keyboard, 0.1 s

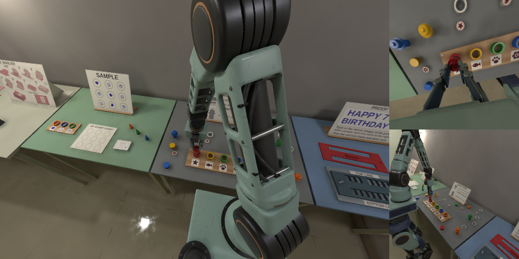R 10 660 361, 1 100 1, 98 -1 -19, 25. Base. Camera 772, 0 81 58, 100 0 0

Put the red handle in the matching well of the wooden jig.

> x25
